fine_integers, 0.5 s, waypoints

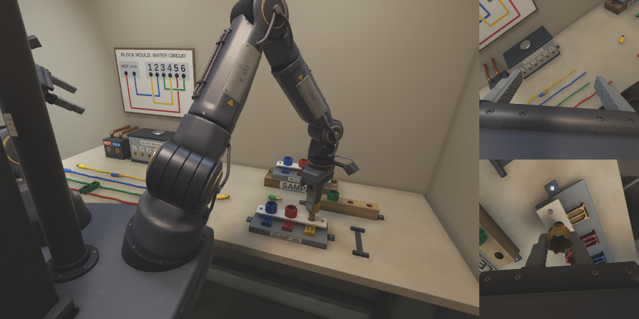R 336 -471 94, 0 1 -100, -86 52 0, 33. L 312 239 368, 74 -37 -56, -63 -69 -37, 110. Base. Camera -327 -375 491, 91 17 -38, 19 -98 2
33618,-47063,9360,-15432,27295,89,3287,31229,23860,36803,24828,-12440,14642,11000,0,0,0

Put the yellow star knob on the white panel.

33644,-47127,7360,-20284,23946,156,0,31202,23924,36799,24828,-12439,14653,11000,-3,-13,0
